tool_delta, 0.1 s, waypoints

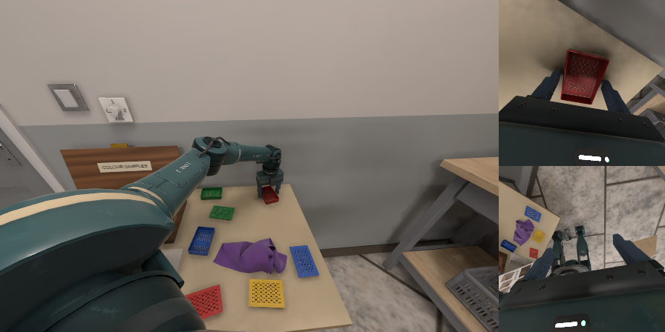R 370 96 39, 0 100 0, 77 0 -64, 110. L 89 527 579, 1 100 0, 95 -1 32, 78. Base. Head 40 33. Camera 549, 0 55 84, 100 0 0

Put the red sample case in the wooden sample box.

R500500500 L500500499500500500478 B500500500 E499500
